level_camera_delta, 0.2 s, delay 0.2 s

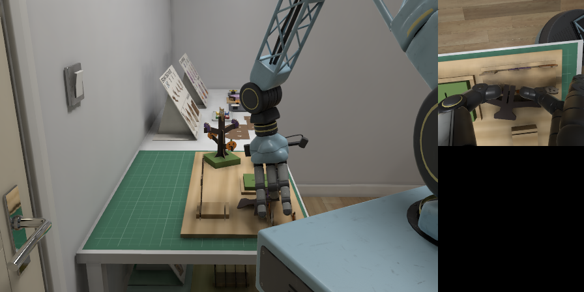R 158 481 1003, 18 98 -5, -16 -2 -99, 32, tips 0 -30 158, 30 122 160, 0 26 160, -30 122 160. Camera 538, 0 32 95, 100 0 0

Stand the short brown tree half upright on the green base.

R499511500500500500499t500500500i500504496m500501500r500504496
